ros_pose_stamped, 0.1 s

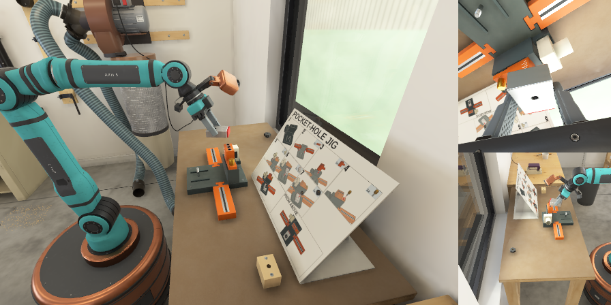R 624 7 194, 51 -7 -86, 15 99 0, 50. Camera 684 -712 512, -2 86 -50, 100 0 -4
pose: {position: {x: 0.6235, y: 0.0067, z: 0.1941}, orientation: {x: 0.072, y: 0.961, z: -0.019, w: 0.265}}
gripper: {position: 0.0497}

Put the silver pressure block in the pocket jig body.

pose: {position: {x: 0.5730, y: -0.0342, z: 0.1754}, orientation: {x: -0.016, y: 0.964, z: 0.006, w: 0.265}}
gripper: {position: 0.0396}
